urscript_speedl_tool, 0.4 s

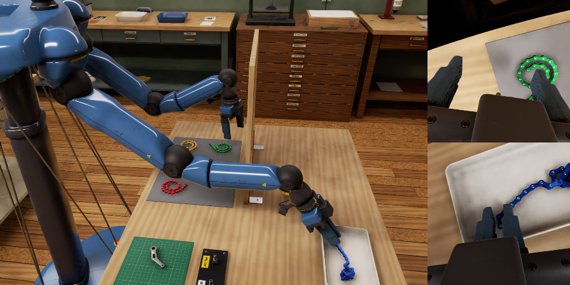R 328 757 723, 60 77 -22, -34 0 -94, 14. L 73 721 1283, 12 99 -2, -55 5 -84, 94. Camera 1642, -1 52 85, 100 1 0

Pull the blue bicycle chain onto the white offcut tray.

speedl(in_tool([0.003, 0.000, -0.009, 0.00, 0.00, 0.00]), a=5) # right
rq_move(207) # right
speedl(in_tool([0.000, 0.000, 0.000, 0.00, 0.00, 0.00]), a=5) # left
rq_move(0) # left
